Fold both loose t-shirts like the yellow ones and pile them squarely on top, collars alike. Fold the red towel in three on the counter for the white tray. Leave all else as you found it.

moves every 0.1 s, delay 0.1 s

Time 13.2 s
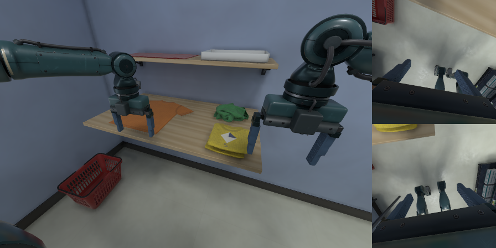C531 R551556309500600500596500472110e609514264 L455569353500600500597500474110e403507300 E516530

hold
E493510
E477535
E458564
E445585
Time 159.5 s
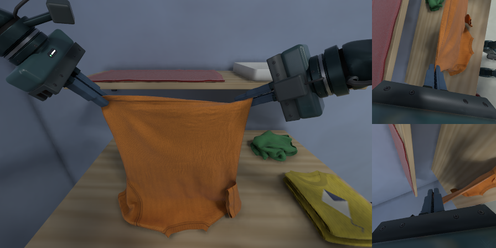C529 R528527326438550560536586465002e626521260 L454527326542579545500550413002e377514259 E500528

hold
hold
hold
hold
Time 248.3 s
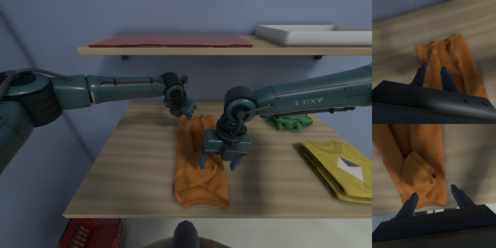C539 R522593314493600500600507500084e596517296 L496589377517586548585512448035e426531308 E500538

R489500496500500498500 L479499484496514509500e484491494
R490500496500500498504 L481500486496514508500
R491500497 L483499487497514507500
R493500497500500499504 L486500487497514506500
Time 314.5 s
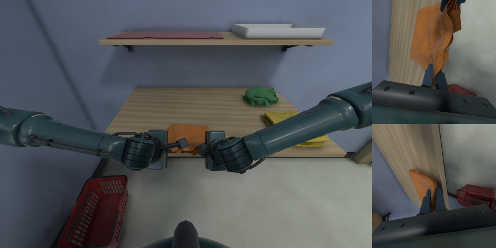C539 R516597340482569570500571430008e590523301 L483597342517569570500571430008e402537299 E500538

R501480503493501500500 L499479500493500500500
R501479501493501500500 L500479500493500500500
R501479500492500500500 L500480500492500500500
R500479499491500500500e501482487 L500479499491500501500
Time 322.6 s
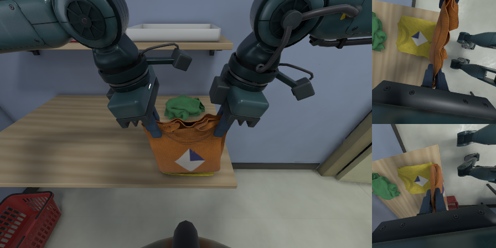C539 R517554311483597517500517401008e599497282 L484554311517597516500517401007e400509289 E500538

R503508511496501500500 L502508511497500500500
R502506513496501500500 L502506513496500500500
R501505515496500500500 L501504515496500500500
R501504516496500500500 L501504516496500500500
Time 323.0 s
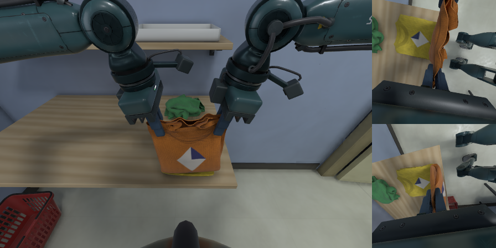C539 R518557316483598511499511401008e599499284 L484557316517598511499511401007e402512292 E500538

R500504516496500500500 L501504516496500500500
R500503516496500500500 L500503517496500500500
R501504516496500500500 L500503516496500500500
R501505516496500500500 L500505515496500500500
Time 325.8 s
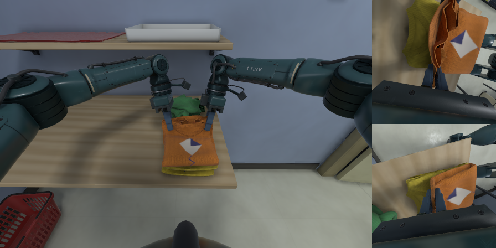C539 R518586352482595474500473404008e574525308 L485586352517595473499473404007e428533308 E500538

R500504501
hold
L500500500
hold
hold
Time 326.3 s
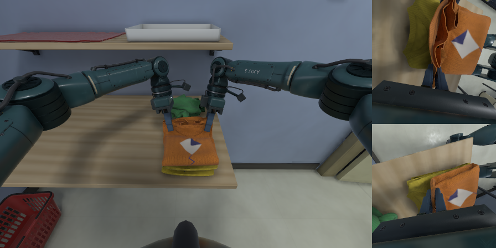C539 R518587352482595473500473404008e573527308 L485587353517595473499473404007e429534309 E500538

R500500501
R500501502499500500500 L500501501499500500500
R500502502 L500502503
R500503503498500499500 L500503503498500500500
R501504504498500499500 L500504504498499500500
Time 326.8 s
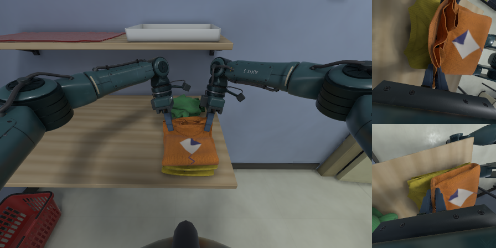C539 R518588353482594472500472404008e573527308 L485588354517594472499472404007e430535309 E500538

R500505505498500500500 L500505505498500500500
R500505504498500500500 L500505505498500500500
R500504504498500500500 L500504504498500500500
R500503504 L499503503
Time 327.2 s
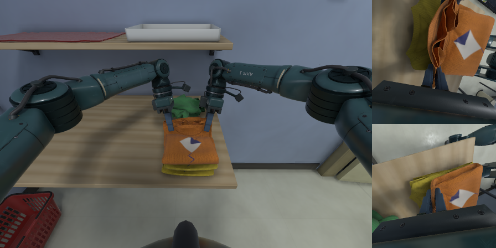C539 R518590355483594469500469405008e569530309 L485590355517593469499469405007e434537310 E500538

R501502503499500500500 L500502502499500500500
R501501501
hold
hold
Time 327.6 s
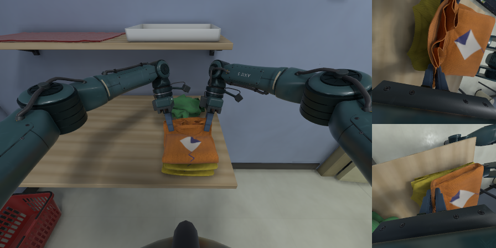C539 R519590356483593468500467405008e567531310 L485590356518593468499467406007e436538310 E500538

L499500501
R500500501 L499500501500500500497
hold
R500500501 L500500501501500500500
R500501502501500500500 L500501502
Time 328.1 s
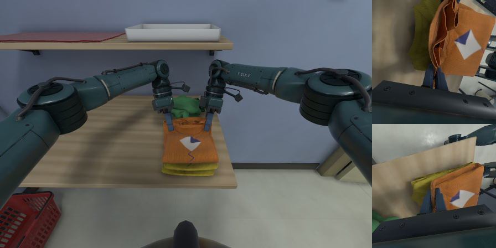C539 R518590356483593468500468405008e567531310 L485590356518593468499467406006e436538310 E500538

R500501502502500500506 L499500503502500501508
R500500503502500499500 L500500503502500501500
R501500503502501499508 L500500503502500500510
R500500503503500500500 L500500503503500500500
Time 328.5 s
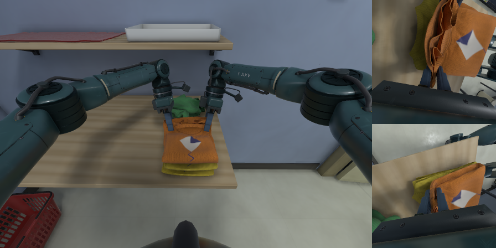C539 R518590357483594470499470405014e567531310 L485590357517594470500470405014e436537310 E500538

R500500504503500500509 L500500504503500500509
R500500505503500500500 L500500504503500500500
R500500505503500500509 L500500505503500500510
R500500505503500500500 L500500505504500500500
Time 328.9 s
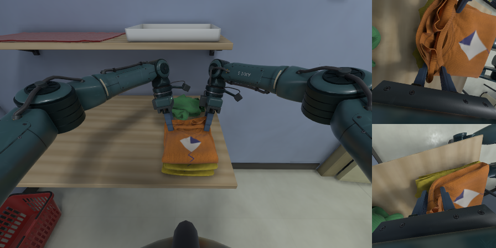C539 R519591359483595474499474404031e567530310 L485591359517595474500474404031e435537310 E500538

R500500506504500500511 L501500506504500500511
R500500506504500500500 L500500506504500500500
R500500506504500500510 L500500506504500500509
R500500506504500500500 L500500506504500500500
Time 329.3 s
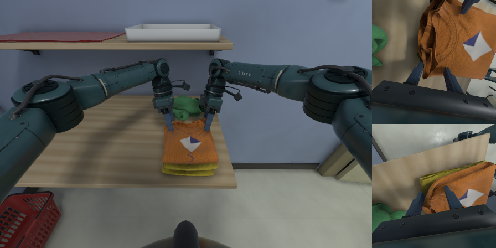C539 R518591361483596479499479402050e568530310 L485591361517596479500479402050e434536310 E500538

R501500505503500500504 L500500505503500500504
R501500504503500500500 L500500503502500500500
L500500502
L500500501501500500500
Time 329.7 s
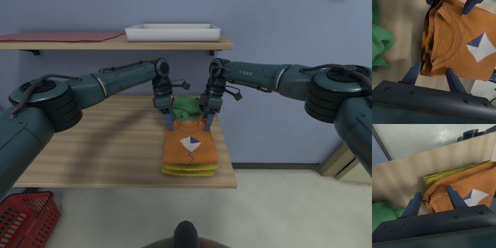C539 R519591363483597484499484401062e568529309 L485591363517597484500484401062e434536309 E500538

hold
hold
R499499501500500500503 L500500501500500499503
R499499502500500500508 L500499502500500499508
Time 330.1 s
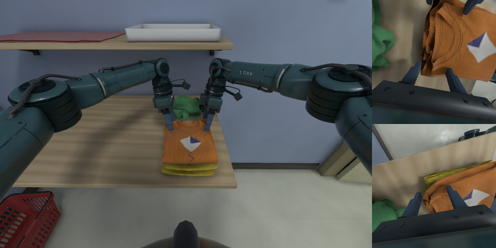C539 R519591363483597485499484401062e569529309 L485591364517597485500485401062e434536309 E500538

R499498502501500500500 L500498502
R500497501501500500504 L501497501501500500504
R500495501502500501500 L501495501502500500500e497492498
R500493500503500501500 L500493500503500500500e495490499
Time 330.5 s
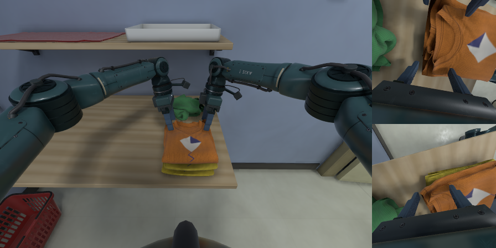C539 R518590364483597485499485401074e568529309 L485590364518597485500485401074e434536309 E500538

R501489499505500500500 L499489499505500500500e487492497
R501486496507500500500 L498486496506500500500e482491496
R503481493509500500500 L496481493508500500500e476485493
R505479490510500500496e524476487 L496478490510500500496
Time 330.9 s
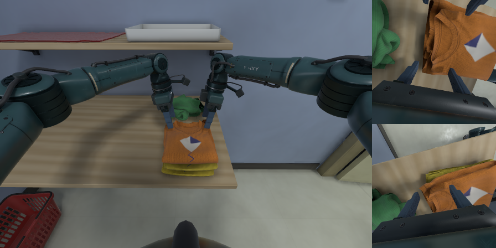C539 R519585363482598493499492400074e573525308 L484586364518598492500492400074e429532308 E500538

R506478489511500499500 L494478488511500499500
R506479487511500500500 L493480487511500499500
R507484488509500500500 L492484488510500499500
R508488489508499501494 L492488488508501499495
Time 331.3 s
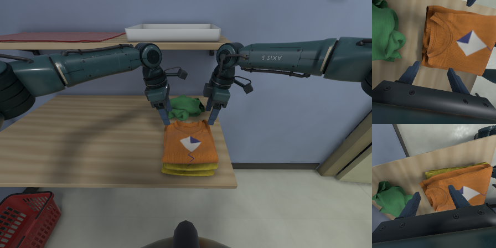C539 R521576359483598508499508400070e583515302 L482577359518598508500508400070e417525304 E500538

R510490489508499502500 L490490488507501498500
R513490488508499503496 L488490489507501497496
R515491488507499503500 L485491489507501496500
R516492488506499504496 L483492488507501496495
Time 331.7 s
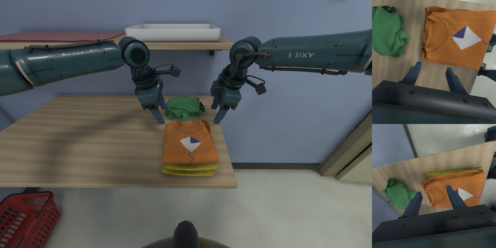C539 R525572354480596520500520402060e594511295 L478572354521596519499520402061e406522299 E500538

R518492488506499505500 L482493488506501495500
R519494488506498506496 L482494488505502494496
R518496489505498506500 L482496489505502494500e473504478
R516498490504499505500 L483498490504501495500
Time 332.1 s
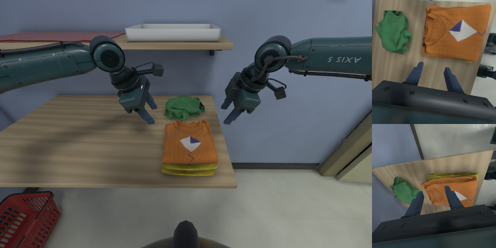C539 R533568348473592529500530405052e606512286 L470568349528592528499529404052e393524290 E500538

R513499492503499504500 L486499492503501496500
R509499494 L491500495502501497500
R505500497500499501500 L495500498
R502500499500500501497 L498500499500500500497
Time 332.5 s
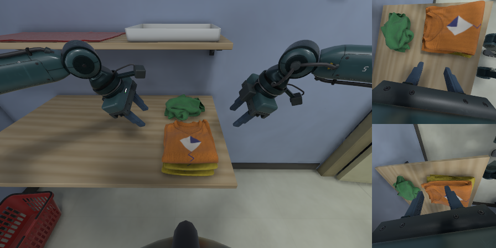C539 R538568345467588532499534406052e614516279 L464568346534588532500535406052e385526283 E500538

L500500500499500500497
hold
hold
hold
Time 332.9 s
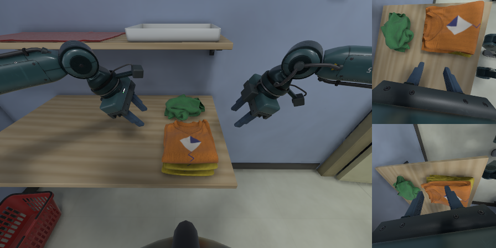C539 R539568345466588532499534406052e615516279 L464568345535588532500534406049e385526282 E500538

hold
hold
hold
hold
B504502500
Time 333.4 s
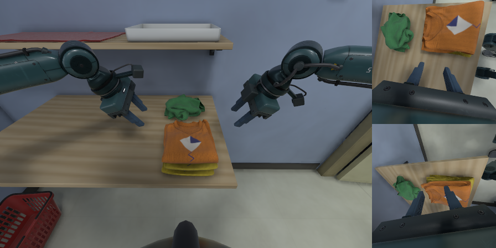C539 R539568345466588532499534406049e615516279 L464568345535588532500534406049e385526282 E500538

B515506499
B530511497
B543515496
B550517496
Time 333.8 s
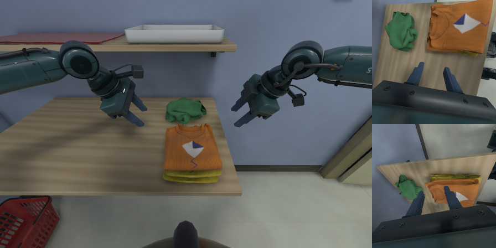C539 R539567345466588533499534406049e616516277 L464568345535588532500534406049e386526280 E500538

B549517496
B543516497
R500500500 B530511498
B514505499
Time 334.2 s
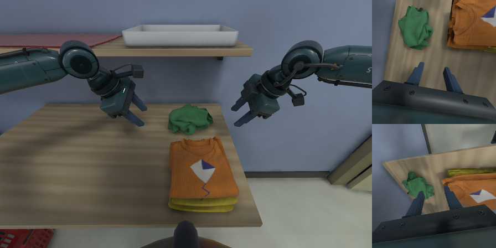C539 R539568344466588532499534406049e616516277 L464568345535588531500534406049e386526280 E500538

hold
hold
hold
hold
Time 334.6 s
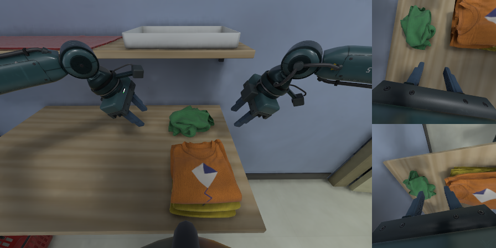C539 R539568345466588532499534406049e615516279 L464568345535588532500534406049e385526283 E500538

hold
hold
L500504500
L500509501501500499497
L501514502502500499500
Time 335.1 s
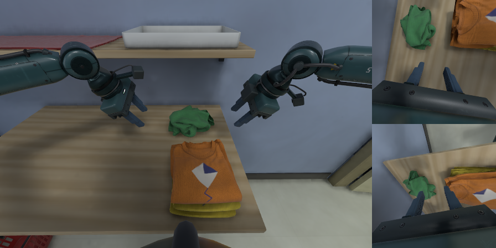C539 R539568345466588532499534406049e615516279 L464569345535588532500534406049e385526282 E500538

L501518503502500498500
L502521504
L503523506501500499495
L504521507501500499500
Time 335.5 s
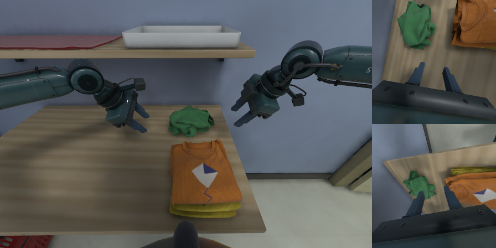C539 R539568345466588532499534406049e615516279 L465577347537587534500536407042e384530283 E500538

L504520508
L504518509
L506516510500500500496
L507515513499499501500e512500512
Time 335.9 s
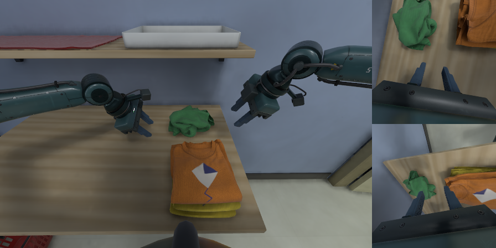C539 R539568345466588532499534406049e615516279 L466585351537586534501537407037e386534285 E500538

L508514515498499502500e516500515
L510512517497499503500
L510512518496499503496
L511510519496499503500
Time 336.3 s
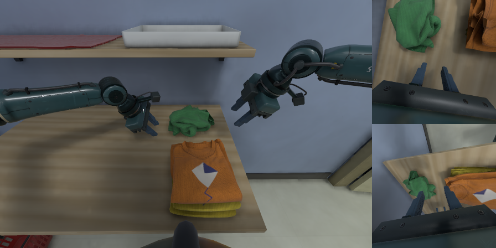C539 R539567345466588532499534406049e615516279 L470591357534589532501533406033e392534291 E500538

L511510520496499503500
L512510520495499504500
L511510520494498504500
L510509519494499504500
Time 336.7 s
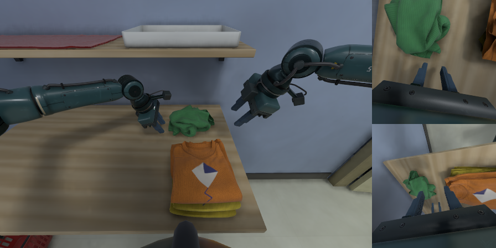C539 R539567345466588532499534406049e615516279 L475595366529592525501526403033e403536299 E500538

L509509518493499504497
L509509516493499504500
L508507513493499504500
L506504510494499503500
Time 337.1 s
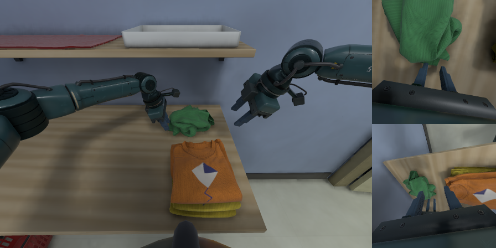C539 R539567345466588532499534406049e615516279 L479599373523596515501516401030e417538306 E500538

L504503507496500502500
hold
hold
L500500501
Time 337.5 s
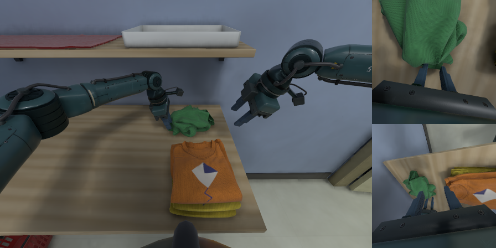C539 R539567345466588532499534406049e615516279 L480600375521597510501510401030e426540308 E500538

hold
hold
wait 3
L500500500500499501500
L500501500499499502500
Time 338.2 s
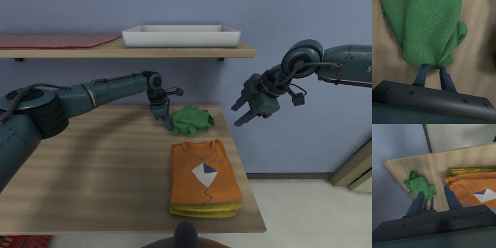C539 R539567345466588532499534406049e615516279 L480600375521597510501511401030e426540308 E500538

L501503500499500502500
L501504501499500502500
L501505501498500502500
L501504500498500503500
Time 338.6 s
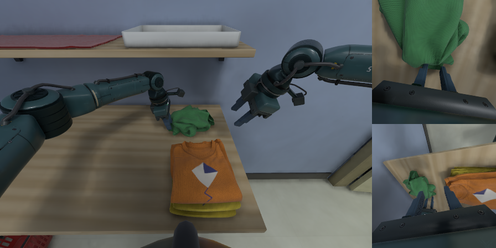C539 R539567345466588532499534406049e615516279 L480601376518598509501509400030e428540309 E500538

L501504500
hold
L500502501499500501500
hold
